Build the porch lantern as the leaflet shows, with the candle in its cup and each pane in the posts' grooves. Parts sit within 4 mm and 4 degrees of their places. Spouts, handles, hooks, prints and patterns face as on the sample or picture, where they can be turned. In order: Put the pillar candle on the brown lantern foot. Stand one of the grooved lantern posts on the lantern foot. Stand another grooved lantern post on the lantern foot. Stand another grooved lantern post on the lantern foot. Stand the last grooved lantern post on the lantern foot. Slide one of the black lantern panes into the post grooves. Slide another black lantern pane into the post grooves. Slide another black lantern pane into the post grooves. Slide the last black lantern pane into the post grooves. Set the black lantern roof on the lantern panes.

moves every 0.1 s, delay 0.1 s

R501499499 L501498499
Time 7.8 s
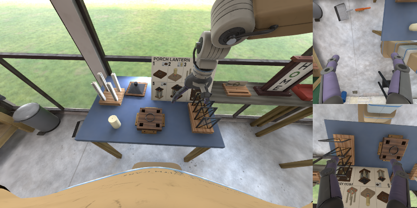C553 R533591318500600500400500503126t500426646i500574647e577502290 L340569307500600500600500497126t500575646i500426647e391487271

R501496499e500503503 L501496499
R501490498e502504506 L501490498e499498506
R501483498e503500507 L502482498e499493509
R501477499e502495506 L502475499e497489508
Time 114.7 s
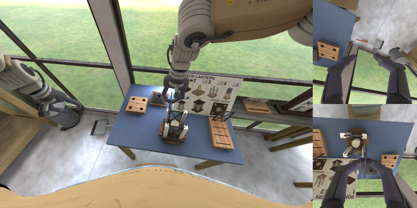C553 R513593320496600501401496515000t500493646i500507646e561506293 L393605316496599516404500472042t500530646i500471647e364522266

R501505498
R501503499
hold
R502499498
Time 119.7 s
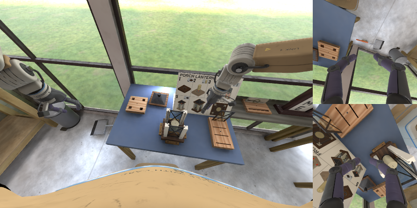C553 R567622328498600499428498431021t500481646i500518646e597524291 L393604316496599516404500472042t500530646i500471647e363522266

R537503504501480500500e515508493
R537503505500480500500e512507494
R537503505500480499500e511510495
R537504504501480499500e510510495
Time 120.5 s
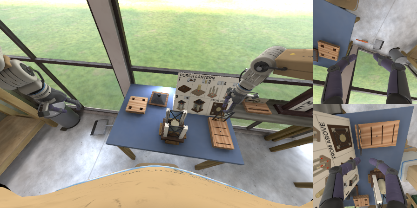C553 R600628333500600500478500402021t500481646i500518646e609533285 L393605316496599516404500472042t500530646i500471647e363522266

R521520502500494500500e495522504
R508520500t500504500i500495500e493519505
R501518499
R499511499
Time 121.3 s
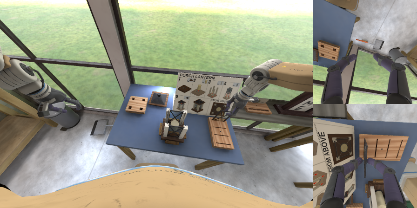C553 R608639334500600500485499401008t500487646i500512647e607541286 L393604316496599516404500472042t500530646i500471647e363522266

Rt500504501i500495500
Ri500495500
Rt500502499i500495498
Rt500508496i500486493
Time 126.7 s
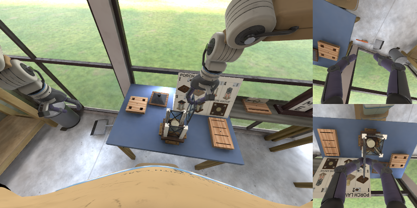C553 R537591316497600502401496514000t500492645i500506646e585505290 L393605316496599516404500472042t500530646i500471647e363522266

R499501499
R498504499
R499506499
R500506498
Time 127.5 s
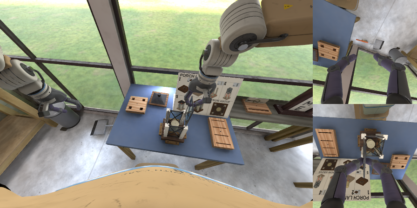C553 R536595317497600502401496514000t500492645i500506646e584508291 L393605316496599516404500472042t500530646i500471647e363522266

hold
hold
R502507498500500501500
R503517498
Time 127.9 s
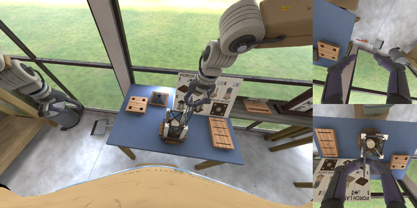C553 R536597317496600502401496514000t500492645i500506646e585509292 L393605316496599516404500472042t500530646i500471647e363522266

R503528498
R502534499500500501500e498520508
R501540499e498523508
R501545499501500501500
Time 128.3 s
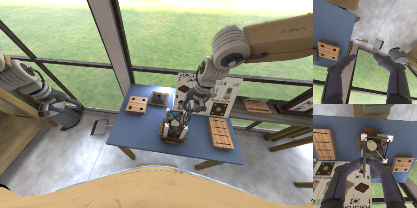C553 R537609317495600501401495514000t500492645i500506646e585515294 L393605316496599516404500472042t500530646i500471647e363522266

R501546498
R501541498
R501532498
R501521499
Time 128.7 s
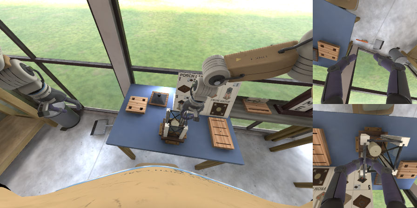C553 R537627316495600501401495514000t500492645i500506646e583527297 L393604316496599516404500472042t500530646i500471647e363522266

R501513499
R501509499t500512494i500483491
Rt500504498i500494497
Rt500499500i500501500
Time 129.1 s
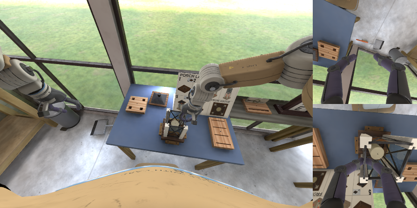C553 R537633317495600502401495514000t500492645i500506646e582533298 L393604316496599516404500472042t500530646i500471647e363522266

Rt500497500i500503500
Rt500495500i500505500
Rt500489500i500512500
R501499498i500510500
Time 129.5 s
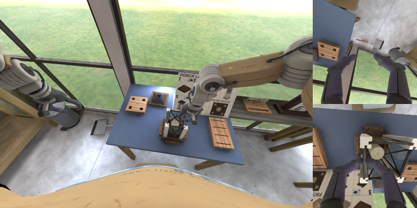C553 R537633317495600502401495514006t500487645i500510646e582533298 L393604316496599516404500472042t500530646i500471647e363522266

Rt500496500i500506500
hold
hold
hold
R501490499
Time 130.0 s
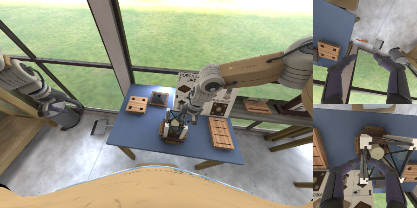C553 R537633316495600502401495514020t500481645i500518646e582533298 L393604316496599516404500472042t500530646i500471647e363522266

R501481499
R504474498500499500500e504480497
R509473497500497500500
R520473495500488499500
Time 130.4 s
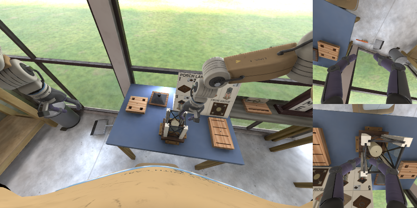C553 R538625316495600502401495513020t500481645i500518646e583528297 L393604316496599516404500472042t500530646i500471647e363522266

R531476492499478499500
R539480490499471499500
R541483490500468499500
R540486491500467499500
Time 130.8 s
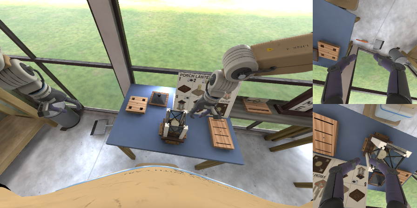C553 R550616313495600500402496481020t500481645i500518646e594519292 L393604316496599516404500472042t500530646i500471647e363522266

R540487491500466498500e525486482
R540489490500466498500e526491481
R540489490500467499500e527498480
R541490490500467499500e527500478
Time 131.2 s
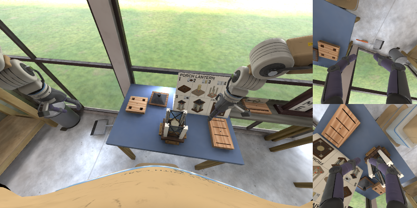C553 R569611309497600499426497433020t500481645i500518646e609515281 L393604316496599516404500472042t500530646i500471647e363522266

R542490490501466499500e527505477
R541490490501467498500
R540490490501468498500
R539490490501472499500
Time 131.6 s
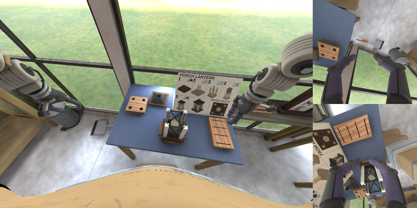C553 R584608306499600500459499409020t500481645i500518646e618516273 L393604316496599516404500472042t500530646i500471647e363522266

R536491491501478499500
R526493493500487499500
R516495496
R507497497
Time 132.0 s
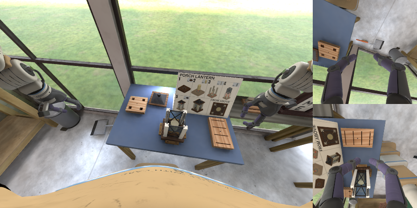C553 R596605303499600500485500401020t500481645i500518646e626516263 L393604317496599516404500472042t500530646i500471647e363522267

hold
hold
hold
R500499499
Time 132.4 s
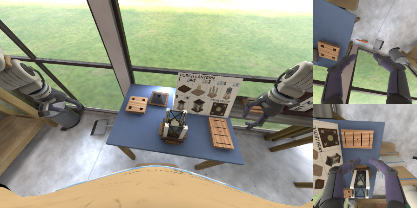C553 R598605303500600500485500401020t500481645i500518646e626517262 L393604317495599516404500472042t500530646i500471647e363522266

R499499500
hold
hold
hold
B501499497
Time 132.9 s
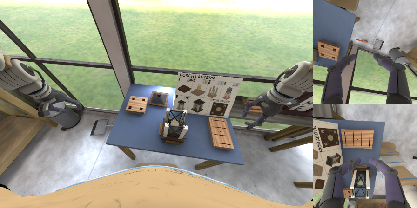C553 R597605303500600500485500401020t500481645i500518646e626517262 L393604317495599516404500472042t500530646i500471647e363522266

B504497486
B508494469
B513490454
B516487441
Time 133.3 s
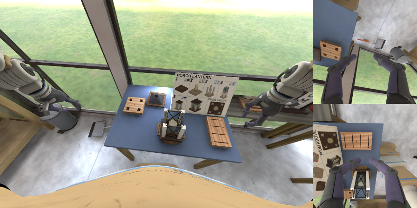C553 R598604304500600500485500401020t500481645i500518646e627517263 L393605317496599516404501472042t500530646i500471647e364522267

B518485434
B519484429
B520484428
B518485433
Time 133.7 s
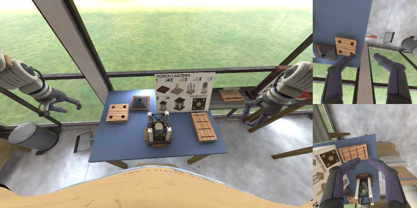C553 R597605303500600500485500401020t500481645i500518646e626517262 L393604317496599516404500472042t500530646i500471647e363522266

B516487442
B513489452
B509493468
B504497485
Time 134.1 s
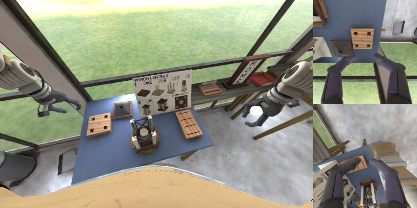C553 R597605303500600500485500401020t500481645i500518646e626517261 L393604316495599516404500472042t500530646i500471647e362522266

hold
hold
hold
hold
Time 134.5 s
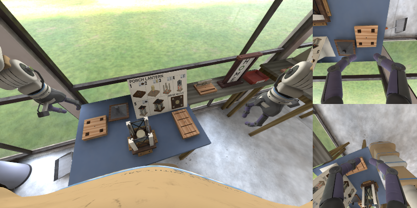C553 R597605303500600500485500401020t500481645i500518646e626517262 L393604316495599516404500472042t500530646i500471647e363522266

hold
hold
hold
L504505504
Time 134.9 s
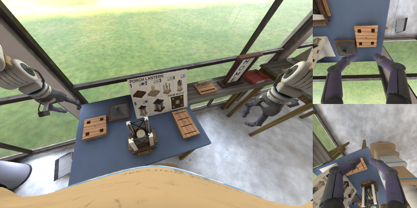C553 R597605303500600500485500401020t500481645i500518646e626517262 L393604317495599516404500472042t500530646i500471647e363522266

L509513511
L515522520
L519529527
L522535531
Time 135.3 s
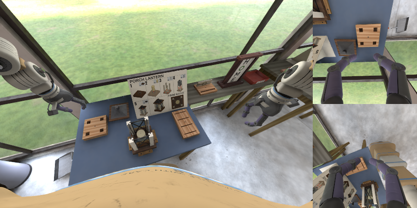C553 R597605303500600500485500401020t500481645i500518646e626517262 L396610321495599516404500472042t500530646i500471647e367523273

L524536532
L524536532
L524536532
L524536532e540525529
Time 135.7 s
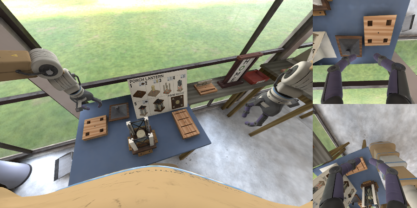C553 R597605303500600500485500401020t500481645i500518646e626517262 L406625335495599515404500472042t500530646i500471647e379530287

L524536533e544526526
L523535532e546528521
L521534529
L517526524
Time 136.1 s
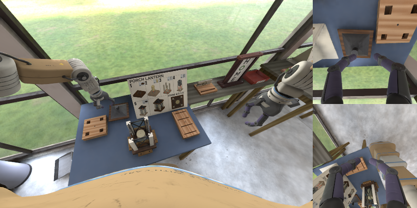C553 R597604303500600500485500401020t500481645i500518646e626516261 L416641349495599515404500472042t500530646i500471647e397540298

L512519517
L507511510
L504506505
hold
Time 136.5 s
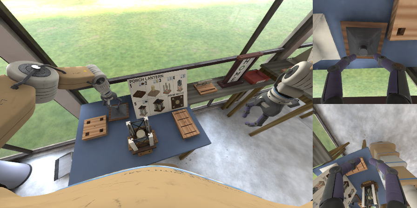C553 R597605303500600500485500401020t500481645i500518646e626516261 L422651357495599516404500472042t500530646i500471647e412551301

L500499500
L499498499501500500500
L499498498
hold
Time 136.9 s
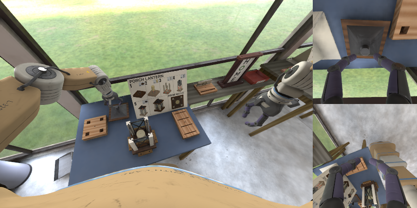C553 R597605303500600500485500401020t500481645i500518646e626516261 L422651358495599517404500472042t500530646i500471647e412551301

hold
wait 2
L498499498
L497499497
hold
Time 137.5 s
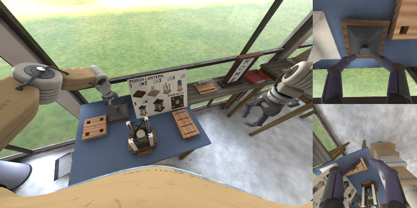C553 R597605303500600500485500401020t500481645i500518646e626516261 L422651358495598517404500472042t500530646i500471647e411551301

hold
hold
L500504498
L500509498
L500513498
